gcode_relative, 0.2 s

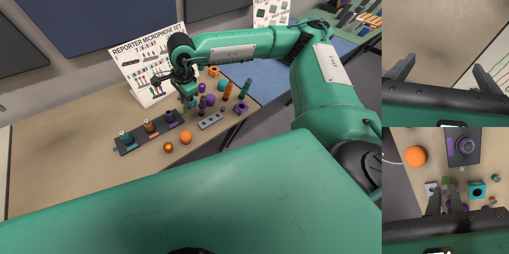R 460 -102 164, 0 -1 -100, 95 31 -1, 16. L 448 460 298, -1 0 -100, -60 80 1, 110. Base. Camera 119 -19 568, 48 -15 -86, -30 -95 0

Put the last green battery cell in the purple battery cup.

T1 G91 G1 X20.1 Y38.8 Z0.4 A0.0 B-0.3 C1.0 S8.5
